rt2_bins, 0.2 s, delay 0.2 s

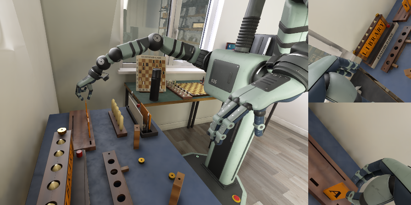R 713 -294 124, 0 0 -100, 100 0 0, 17, tips 12 25 104, 20 54 106, 5 54 105, -8 34 55. L 474 356 310, 1 0 -100, -97 26 -1, 81, tips 13 10 103, 18 -89 104, 3 -89 105, -11 -90 102. Base. Camera 729 503 463, -42 -81 -41, -90 42 10

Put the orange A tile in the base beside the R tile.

0 127 128 119 127 130 128 202 128 128 128 128 128 128 128 128 128 128 128 128 128 128 128 128 128 128 0 128 128 128 128 128 128 128 128 128 128 128 128 128 128 128
